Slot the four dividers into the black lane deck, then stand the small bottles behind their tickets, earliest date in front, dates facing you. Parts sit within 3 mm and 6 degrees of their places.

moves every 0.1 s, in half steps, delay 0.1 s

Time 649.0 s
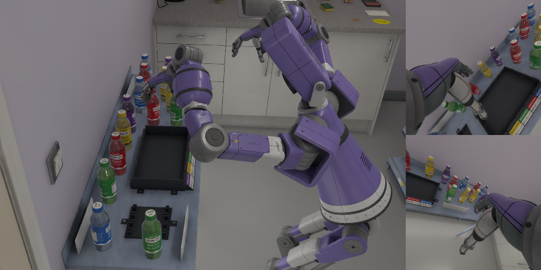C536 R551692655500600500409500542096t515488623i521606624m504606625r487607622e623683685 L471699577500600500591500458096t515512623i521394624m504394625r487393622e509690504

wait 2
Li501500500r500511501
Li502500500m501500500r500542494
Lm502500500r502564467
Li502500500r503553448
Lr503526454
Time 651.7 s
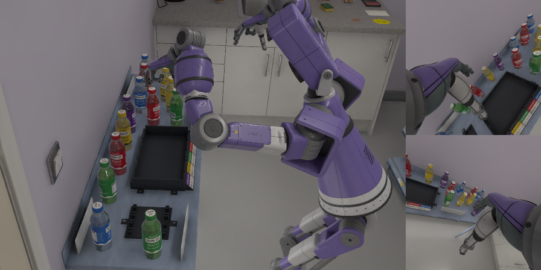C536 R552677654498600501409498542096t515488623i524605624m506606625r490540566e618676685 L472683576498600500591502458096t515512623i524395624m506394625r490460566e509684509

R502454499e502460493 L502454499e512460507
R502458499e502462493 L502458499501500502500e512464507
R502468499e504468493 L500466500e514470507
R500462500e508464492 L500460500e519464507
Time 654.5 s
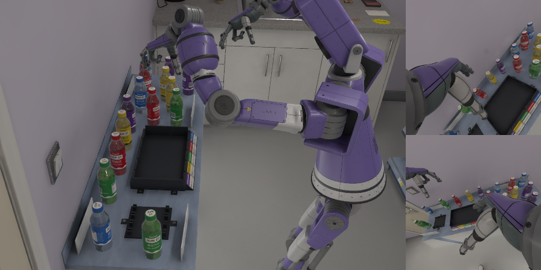C536 R535663622491560421412532535096t515488623i524605624m506606625r490540566e623661681 L471667577500600500591500458096t515512623i524395624m506394625r490460566e518668516

R457464485408532487500e516506504
R452456500403536485500e516506504
R455450516397540480500e518504504
R463442524392540475500e521494501
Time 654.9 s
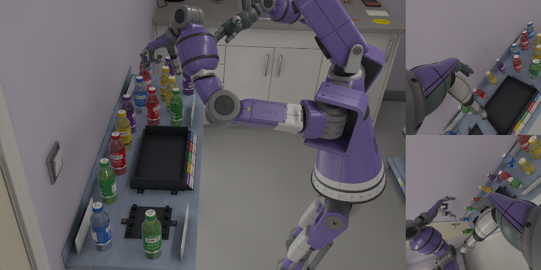C536 R524652619472497404425562520096t515488623i524605624m506606625r490540566e625662681 L471667577500600499591500458096t515512623i524395624m506394625r490460566e518668516

R472440528386538468500e523486500
R483442529381534464500e524478498
R494460531381530459500e528474497
R500480537382532455500
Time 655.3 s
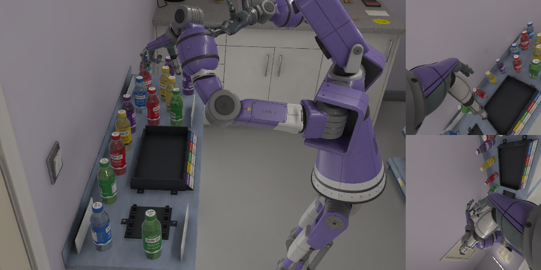C536 R518637626440440447444579473096t515488623i524605624m506606625r490540566e630659681 L471667577500600499591500458096t515512623i524395624m506394625r490460566e518668516

R501516549386532452500
R507540556387536449500
R516566560392540450500
R525586562395546449500e530482496
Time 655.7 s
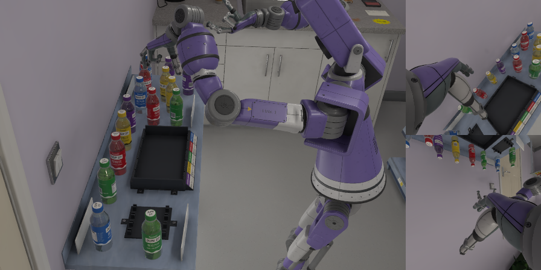C536 R517641638415448510456557430096t515488623i524605624m506606625r490540566e636654680 L471667577500600500591500458096t515512623i524395624m506394625r490460566e519667516

R531602562397548449500e521480492
R535606561400550452500e517488495
R537604554404550457500e512498499
R538598548407550463500e508504500
